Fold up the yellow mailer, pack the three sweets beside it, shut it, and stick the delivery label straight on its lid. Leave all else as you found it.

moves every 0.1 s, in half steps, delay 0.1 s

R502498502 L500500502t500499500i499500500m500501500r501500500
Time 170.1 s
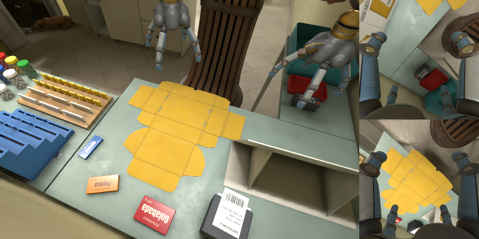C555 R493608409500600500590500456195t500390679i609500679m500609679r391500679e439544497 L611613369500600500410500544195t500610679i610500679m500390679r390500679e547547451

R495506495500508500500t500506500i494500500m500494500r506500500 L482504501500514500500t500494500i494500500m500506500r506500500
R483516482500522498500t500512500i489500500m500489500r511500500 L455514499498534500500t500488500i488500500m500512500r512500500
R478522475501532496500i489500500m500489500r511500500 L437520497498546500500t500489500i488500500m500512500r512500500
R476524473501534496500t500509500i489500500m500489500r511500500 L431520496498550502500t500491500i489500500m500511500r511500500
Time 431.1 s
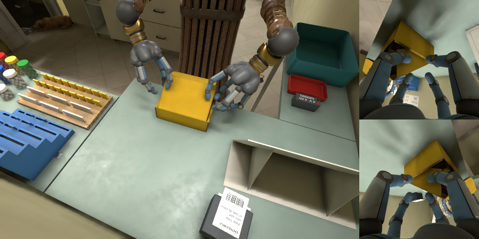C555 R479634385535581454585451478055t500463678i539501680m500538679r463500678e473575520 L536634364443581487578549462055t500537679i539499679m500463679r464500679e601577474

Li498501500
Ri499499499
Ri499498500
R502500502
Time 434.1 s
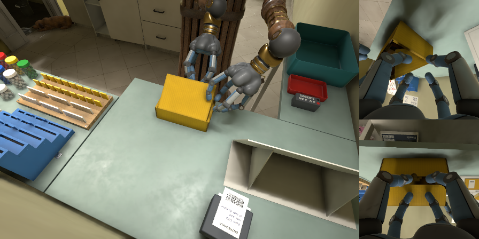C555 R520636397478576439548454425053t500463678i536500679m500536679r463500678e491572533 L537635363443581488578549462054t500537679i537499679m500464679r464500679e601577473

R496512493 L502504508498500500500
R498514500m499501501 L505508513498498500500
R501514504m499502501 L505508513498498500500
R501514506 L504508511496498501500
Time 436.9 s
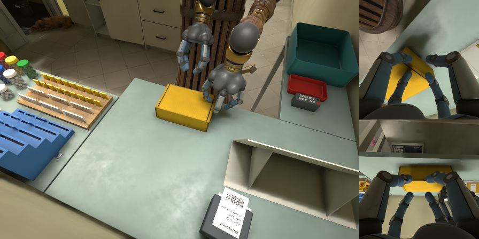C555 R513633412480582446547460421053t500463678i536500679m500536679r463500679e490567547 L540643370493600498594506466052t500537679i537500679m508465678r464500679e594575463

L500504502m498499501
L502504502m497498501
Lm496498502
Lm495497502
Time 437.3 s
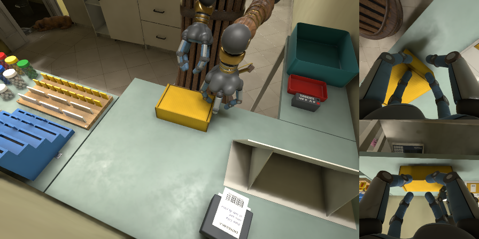C555 R513633412480582446547460421053t500463678i536500679m500536679r463500679e490567546 L540644370500600500594500465052t500537679i537500679m507466677r463500679e593574460

Lm494497502
Lm493497502
Lm493496503
Lm492496503
Lm491495503
R498498500 Lm490495503
Lm490494503
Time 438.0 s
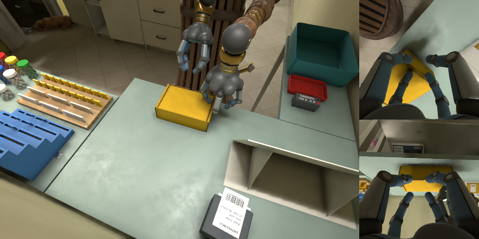C555 R513633412480582446547460421053t500463678i536500679m500536679r463500679e490567546 L540644370499600500594501465052t500537679i536500679m504466678r463500679e593574460

Lm490494503
Lm491494502
R487488486496494501500 L500492500t500494500i494500500m498503501r506500500
R463466459488480500500 L500472500t500488500i488500500m500510501r512500500
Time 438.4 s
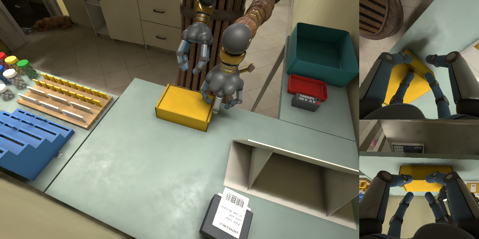C555 R513632412480582446547460421053t500463678i536500679m500536679r463500679e490567546 L540643370499600500594501465052t500537679i536500679m499465678r463500679e593574460

R442452438484470499500 L502454500498502502500t500488500i487500500m504513500r513500500
R437448433482468500500 L502446500497508505500t500488499i487500499m503514499r513500499
R444452426480468500500 L504444499497512507500t500493497i490500495m501511495r510500495
R453458418482468500500 L506446499496514509500t500498500i497500499m501503499r503500499
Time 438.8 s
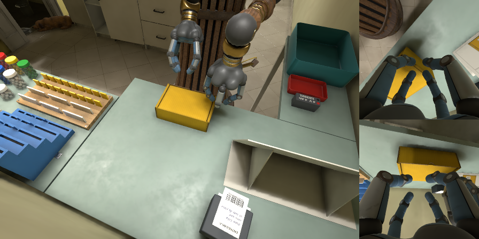C555 R503624399491576436561453436053t500463678i536500679m500536679r464500679e483568546 L540635370498600499593502463029t500524679i524500679m499475680r476500679e593574461

R459466410484472499500 L509448496496514509500t500498499i496500498m500505498r504500498
R468474404484474499500 L509450496496516509500t500491496i487500494m500514494r513500494
R476482401486476501500 L507448496496516511500t500498501i500500502m500500502r500500502
R483488399486478501500 L508448498496516511500t500496498i494500497m500506497r506500497
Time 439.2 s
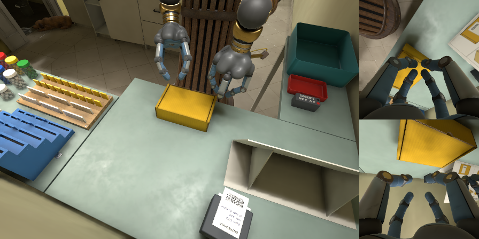C555 R494616379507567426572446457053t500463678i536500679m500536679r464500679e476572535 L541624369491599496588506453016t500519677i517500676m500484676r483500676e595575462

R487490398488478500500 L508448498496516511500t500504503i507500504m500493504r493500504
R490494400488478500500 L510448498496516511500
R491494398488480500500 L509448496496516511500m500494503
R493496397488480500500 L507448496494518511500
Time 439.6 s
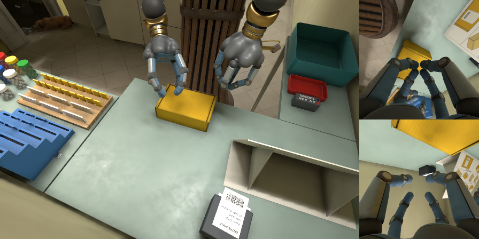C555 R492614356520560423578443476053t500463678i536500679m500536679r464500679e476576515 L543612368482598494581511442015t500518678i517500677m500483678r483500677e596575463

R497496396490480500500 L506460499496514509500
R504496399490480500500 L504482501
R514498401488480500500
R527502403488480500500
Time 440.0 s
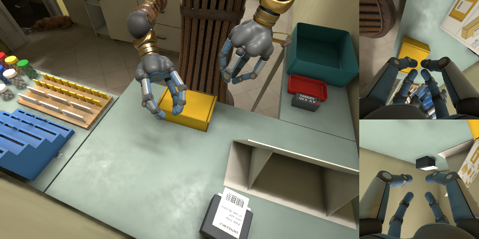C555 R491613333532553422580441493053t500463678i536500679m500536679r464500679e482577492 L543604367475597493574514434019t500519679i519500678m500481679r481500678e596575462

R542504408490482500500 L500498502
R554506415492482502500
R568508423492484502500
R575508429492484502500
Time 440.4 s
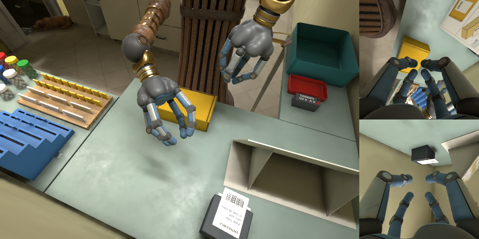C555 R500613312544546423580441510053t500463678i536500679m500536679r464500679e486573469 L543604367476597494574514435019t500519679i519500678m500480679r481500678e596575462

R580510434492484502500
R580510434492486502500
R563508450496490501500
R532504479
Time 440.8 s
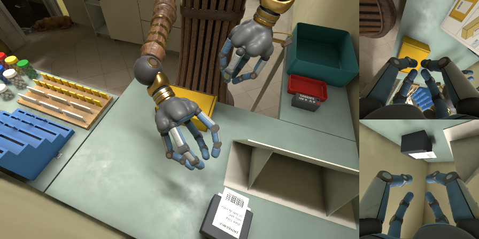C555 R517615296553541426578442523053t500463678i536500679m500536679r464500679e490566451 L543604367476597494574514435019t500519679i519500678m500480679r481500678e596575462

R508502500500498502500
hold
hold
hold
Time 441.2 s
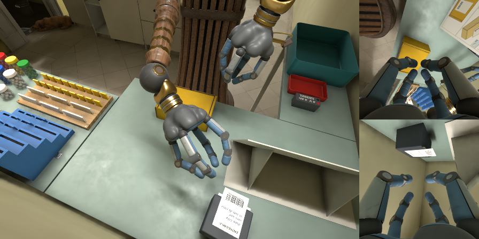C555 R521615293554541427578443526053t500463678i536500679m500536679r464500679e491564447 L543604367475597494574515435019t500519679i519500678m500480679r481500678e596575462

Rt500509502i493500500m500506500r507500500
R500500502t500511500
Rt500515497i494500500
Rt500525485
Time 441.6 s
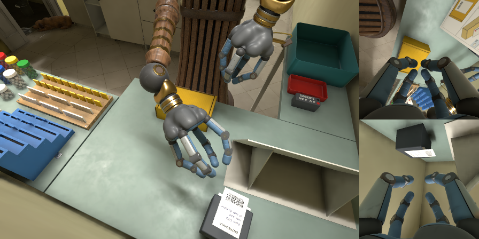C555 R521616293554541427578443526050t500470680i532500679m500540679r468500679e491564447 L543604367476597494574515435019t500519679i519500678m500480679r481500678e596575462

Rt500524485
Rt500521486
Rt500516489
Rt500515490
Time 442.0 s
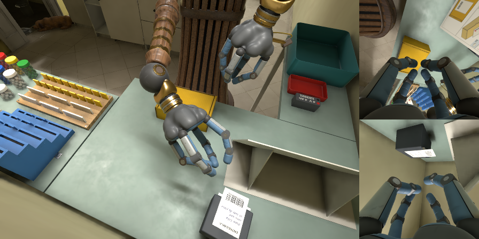C555 R521616293554541427578443526026t500497664i530500679m500542679r470500679e491564447 L543604367476597494574515435019t500519679i519500678m500480679r481500678e596575462

Rt500514490
Rt500514485
Rt500515482
Rt500515483
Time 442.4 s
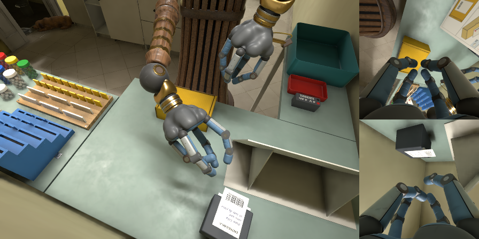C555 R521616293554541427578443526008t500515651i530500679m500542679r470500679e491564447 L543604367476597494574515435019t500519679i519500678m500480679r481500678e596575462

Rt500513482
Rt500509486
hold
R499496504t500502494
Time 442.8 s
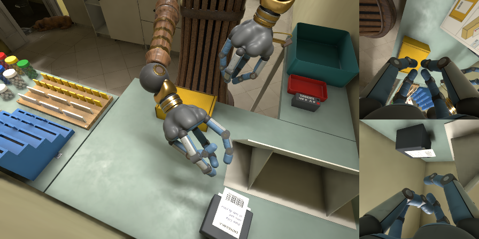C555 R521616293554541427578443526000t500532629i530500679m500542679r470500679e491564447 L543604367476597494574515435019t500519679i519500678m500480679r481500678e596575462

Rt500501495
hold
hold
R500502502 L500502502
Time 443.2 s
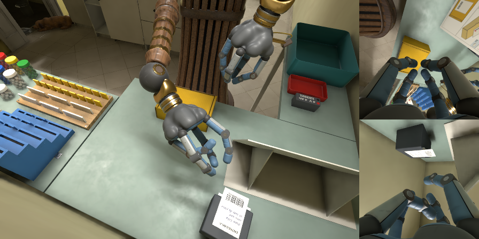C555 R520616294554541427578443526000t500534622i530500679m500542679r470500679e491564447 L543604367476597494574515435019t500519679i519500678m500480679r481500678e596575462

R500514502e502508491 L500514502e497512495
R500528502e502526491 L500530502e497530495
R500542502e500538492 L500544502e499542496
R500550502e500538490 L500552502e500542498
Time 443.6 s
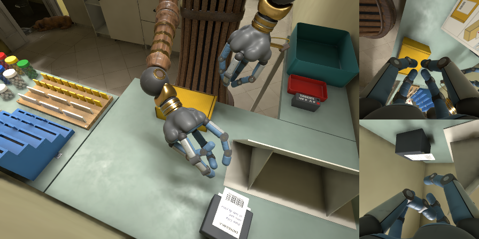C555 R521621294554541427578443526000t500534621i530500679m500542679r470500679e491567447 L544609367476597494574515435019t500519679i519500678m500480679r481500678e596578462

R500546502e500536492 L500546502e500540498
R500540502e500536492 L498540502e499540496
R500538502e498538492 L499538504e499540494
R501538504t500500501e499538494 L501538504e499540494
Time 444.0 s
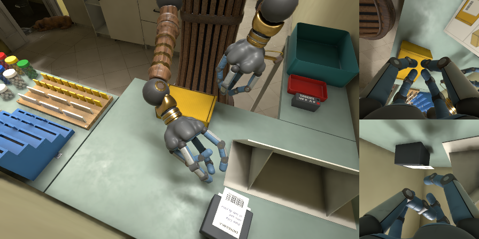C555 R521631293554541427578443526000t500534621i530500679m500542679r470500679e491576446 L543620367475597494574515435019t500519679i519500678m500480679r481500678e596587463

R498536502e501538494 L500536502e499540494
R498536502e501538494 L500536500e498540492
R500528502e501540496 L500530502e498540490
R500514502e501526496 L500516502e498526490
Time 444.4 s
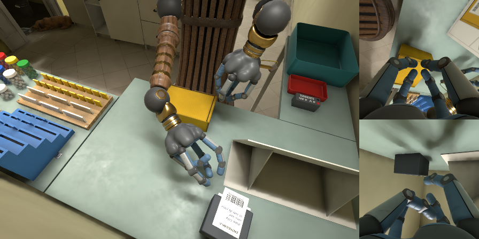C555 R520640293554541427578443526000t500535622i530500679m500542679r470500679e491585447 L544628367476597494574515435019t500519679i519500678m500480679r481500678e596596462

hold
R501496504
hold
hold
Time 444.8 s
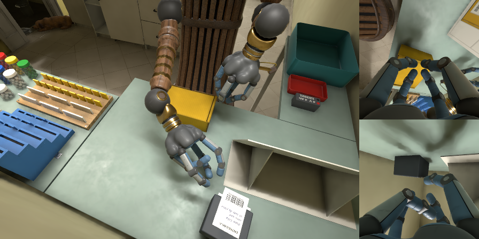C555 R521640294554541427578443526000t500535622i530500679m500542679r470500679e492589447 L543629367475597494574515435019t500519679i519500678m500480679r481500678e596600462

R523510491494500501500
R545520479490498502500
R554522475
R552516477
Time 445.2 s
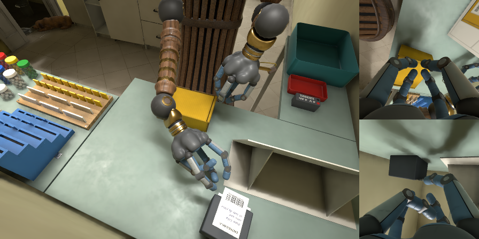C555 R527643290555538426578444529000t500535622i530500679m500542679r470500679e493587444 L543630367476597494574514435019t500519679i519500678m500480679r481500678e596600462

R551508479
R545504481t500500502
R537500482
R530498486t500500499
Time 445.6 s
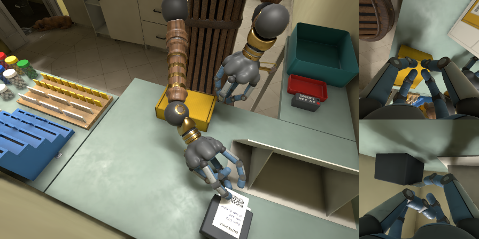C555 R537646285555538425578444529000t500534623i530500679m500542679r470500679e496582436 L544630367476597494574515435019t500519679i519500678m500480679r481500678e596600462

R520496490
R511496494
R504498499
R500496502t500500501
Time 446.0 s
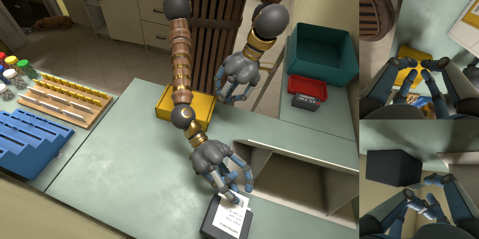C555 R541646282555538425578445529000t500535622i530500679m500542679r470500679e498578432 L544630367475597494574515435019t500519679i519500678m500480679r481500678e596600462

Rt500500502
hold
Rt500500499
hold
hold
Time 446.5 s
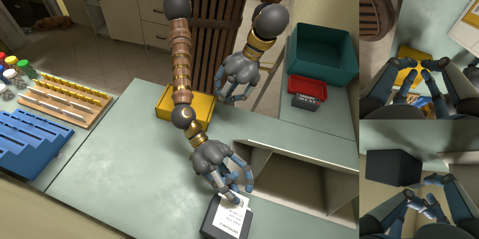C555 R541646282555538426578445529000t500535623i530500679m500542679r470500679e498578432 L544630367475597494574515435019t500519679i519500678m500480679r481500678e596600462

R499496504498500500500
Rt500500501
Rt500500502
hold
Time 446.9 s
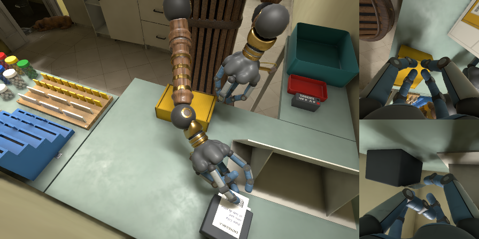C555 R541646283555538425578445529000t500535622i530500679m500542679r470500679e498578432 L544630367475597494574515435019t500519679i519500678m500480679r481500678e596600462

Rt500500499
Ri496500500r504500500
hold
Ri496500500
Rt500500501i496500500r504500500
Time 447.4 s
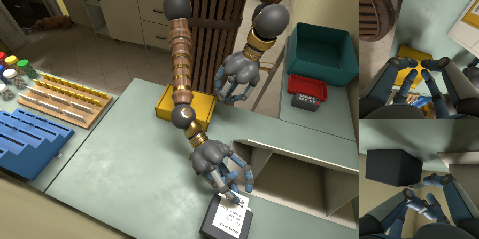C555 R541646283555538425578445529000t500535622i527500679m500542679r473500679e498578432 L544630367475597494574515435019t500519679i519500678m500480679r481500678e596600462

Rt500500502i496500500r504500500
Ri496500500r504500500
Rt500500499i496500500r504500500
Ri496500500r504500500
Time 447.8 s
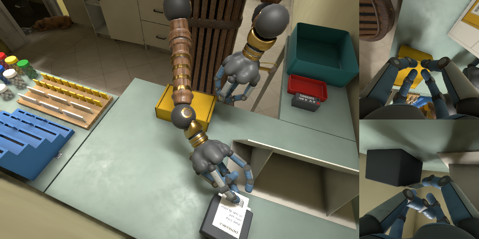C555 R541646283555538425578445529000t500535624i523500679m500542679r477500679e498578432 L544630367475597494574515435019t500519679i519500678m500480679r481500678e596600462

Ri496500500r504500500
Ri496500500r504500500
Ri495500499r505500499
Ri494500498r506500498
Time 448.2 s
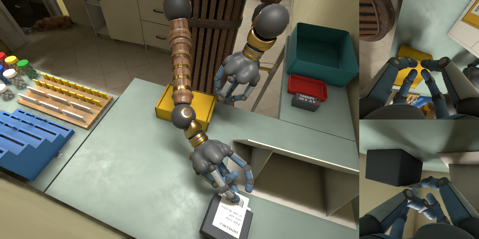C555 R541646283555538425578445529000t500535622i519500679m500542679r481500680e498578432 L544630367475597494574515435019t500519679i519500678m500480679r481500678e596600462

Rt500500499i493500498r507500498
Ri494500497r507500497
Rt500499500i493500497r507500497
Ri493500497r507500497
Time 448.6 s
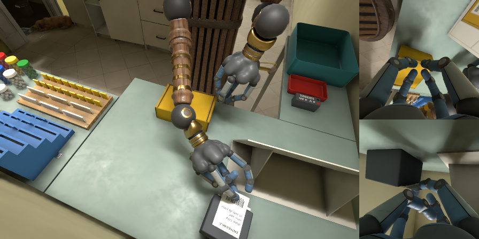C555 R541646283555538425578445529000t500535621i512500677m500542679r488500677e498578432 L544630367475597494574515435019t500519679i519500678m500480679r481500678e596600462

Rt500500501r507499497
Ri493500497r508499496
Rt500500498i492500496r509498495
Rt500499499i491500495
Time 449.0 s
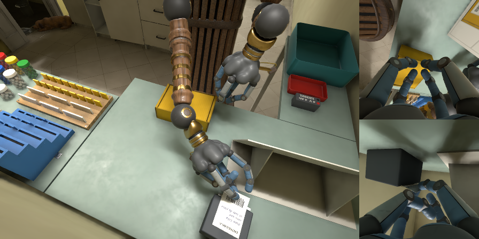C555 R541646283555538425578445529000t500534622i510500677m500542679r490501677e498578432 L544630367475597494574515435019t500519679i519500678m500480679r481500678e596600462

R498498502t500499499r509497495
Rt500500499
hold
Rt500501500
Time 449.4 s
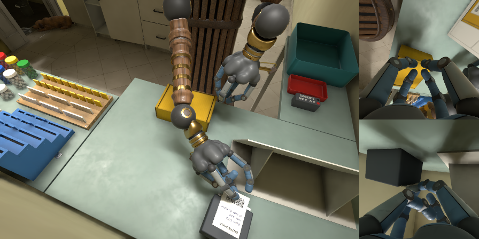C555 R541646283555538425578445529000t500534620i509500677m500542679r491500677e498578432 L544630367475597494574515435019t500519679i519500678m500480679r481500678e596600462

hold
hold
R498486500
R498474498
R495462497
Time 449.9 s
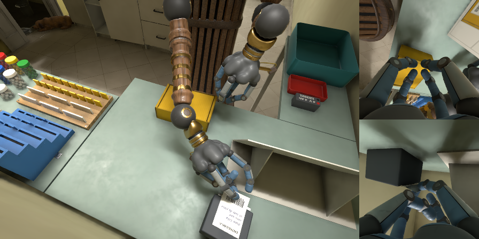C555 R541645282555538425578445529000t500535620i509500676m500542679r491500677e498578432 L544630367475597494574515435019t500519679i519500678m500480679r481500678e596600462

R493456493
R492452489
R489448486
R489444486500500500500
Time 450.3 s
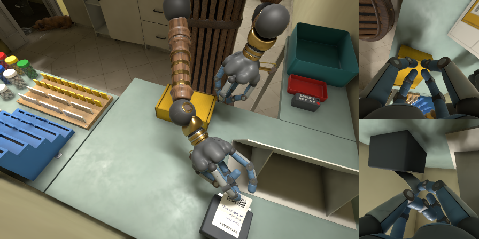C555 R540636280554538425578445529000t500535620i507499676m500542679r492498677e498579433 L544630367475597494574515435019t500519679i519500678m500480679r481500678e596600462

R491444486
R493444487
R496444491
R497462496
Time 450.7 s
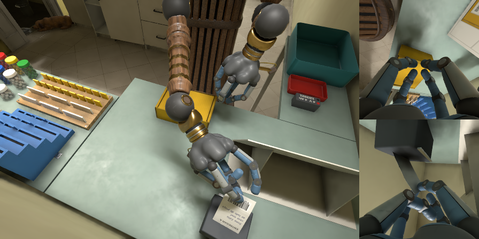C555 R538625276554538425578445529000t500535620i507499676m500542679r492498677e498579432 L544630367475597494574515435019t500519679i519500678m500480679r481500678e596600462

hold
hold
hold
R466494521
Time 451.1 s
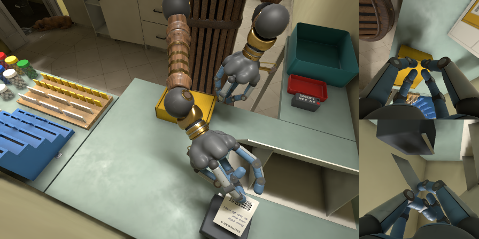C555 R538621276554538425578445529000t500535620i507499676m500542679r492498677e498578432 L544630367475597494574515435019t500519679i519500678m500480679r481500678e596600462

R430490539
R414490548
R414488548e477524535
R419492551
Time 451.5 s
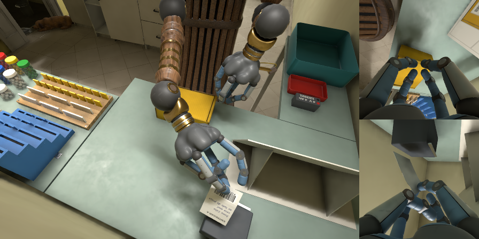C555 R526619282554538425579445529000t500535620i507499676m500542679r492498677e493584439 L544630367475597494574515435019t500519679i519500678m500480679r481500678e596600462

R424492556
R434494567500498500500
R444494575
R456496583500496498500
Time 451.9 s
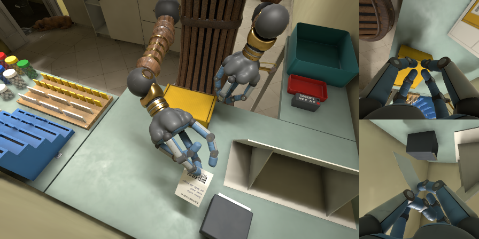C555 R510618294554539425579445529000t500535620i507499676m500542679r492498677e488590450 L544630367475597494574515435019t500519679i519500678m500480679r481500678e596600462

R466496591
R479498594500496498500 L500498502
R489500594502494500500
R495502595
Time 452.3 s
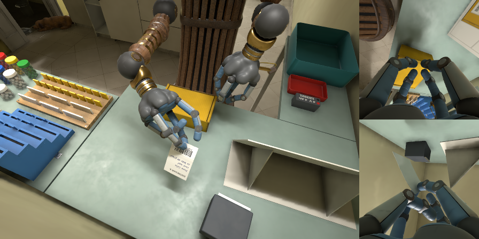C555 R502617313556538426578445530000t500535620i507499676m500542679r492498677e485597467 L543630367475597494574515435019t500519679i519500678m500480679r481500678e596600462

R499502596500496498500
R502502598500494498500
R504502597502494498500
R506502597502494498500
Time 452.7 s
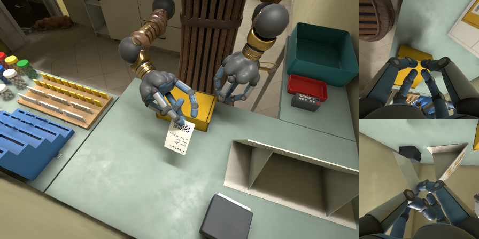C555 R501617333558539428577445532000t500535620i507499676m500542679r492498677e482601485 L543630367475597494574515435019t500519679i519500678m500480679r481500678e596600462

R505502595
R505502595500494500500
R505502595
R505502595502494498500
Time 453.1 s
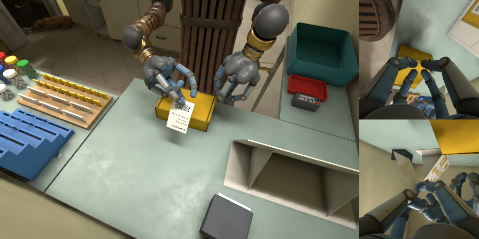C555 R502618353560540430576444533000t500535620i507499676m500542679r492498677e480602504 L543630367475597494574515435019t500519679i519500678m500480679r481500678e596600462

R506502597502494498500e483490585
R503502595
R504502589500496498500
R503500555500496498500
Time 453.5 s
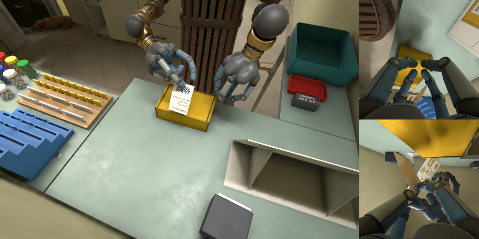C555 R503619374562540432575443535000t500535620i507499676m500542679r492498677e476599524 L543630367475597494574515435019t500519679i519500678m500480679r481500678e596600462

R504500520
hold
hold
R500500500500498500500
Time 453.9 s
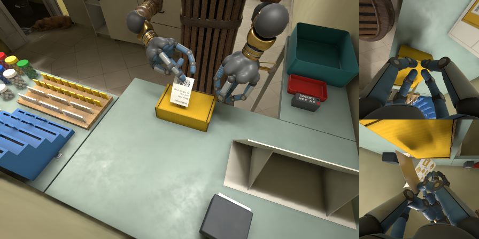C555 R503619381563539433574443536000t500535620i507499676m500542679r492498677e476598531 L543630367476597494574515435019t500519679i519500678m500480679r481500678e596600462

hold
hold
hold
hold
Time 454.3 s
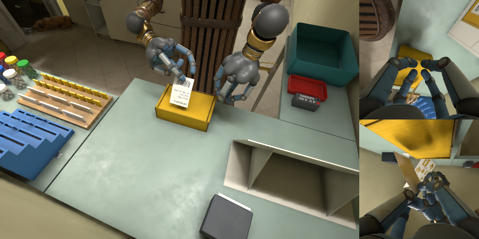C555 R503619381564539434573443537000t500535620i507499676m500542679r492498677e475598530 L543629367476597494574514435019t500519679i519500678m500480679r481500678e596600462

R502500502
R504500501
hold
hold
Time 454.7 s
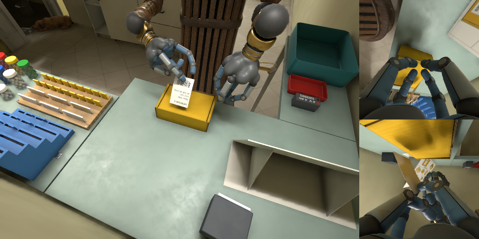C555 R504619381564539434573443537000t500535620i507499676m500542679r492498677e475598530 L543630367476597494574514435019t500519679i519500678m500480679r481500678e596600462

R500498502
hold
R500506498500498500500
R496522493500494500500
R496530491500494500500
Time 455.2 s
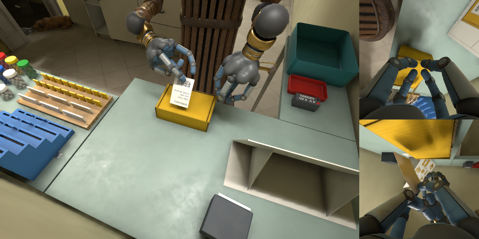C555 R504620380564539434573443537000t500535620i507499676m500542679r492498677e476598530 L543629367476597494574514435019t500519679i519500678m500480679r481500678e596600462

R499532494500496500500
R504532507
R507534523
R511538532 L484500501501500496500
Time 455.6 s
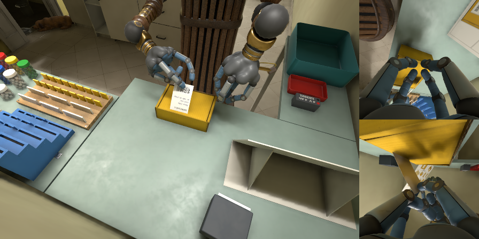C555 R503627379566539436572443539000t500535620i507499676m500542679r492498677e476599527 L543630367476597494574514435019t500519679i519500678m500480679r481500678e596600462

R511542532 L450504496506500491500
R510540527 L425506491509500486500
R506534521 L418508488509502486500
R505524513 L420508490507502486500
